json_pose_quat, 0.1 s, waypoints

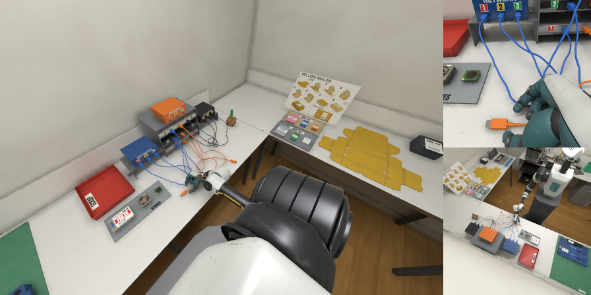R 405 -227 32, 17 61 -78, 96 -28 0, 18, tips 15 24 124, 15 69 125, 7 44 75, -10 40 66, -22 40 60. Base. Head -50 48. Camera 41 -64 748, 43 -51 -75, -77 -64 0
{"arm": {"position": [0.405, -0.227, 0.032], "rotation": [0.202, -0.753, -0.566, -0.267], "gripper": 0.018, "thumb": [0.015, 0.024, 0.124], "index": [0.015, 0.069, 0.125], "middle": [0.007, 0.044, 0.075], "ring": [-0.010, 0.040, 0.066], "little": [-0.022, 0.040, 0.060]}, "base": [0.000, 0.000, 0.000], "head": [-0.871, 0.838]}

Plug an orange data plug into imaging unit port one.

{"arm": {"position": [0.409, -0.214, 0.013], "rotation": [0.202, -0.755, -0.563, -0.267], "thumb": [0.015, 0.023, 0.124], "index": [0.015, 0.070, 0.125], "little": [-0.021, 0.039, 0.059]}, "base": [0.001, -0.001, 0.000], "head": [-0.868, 0.839]}
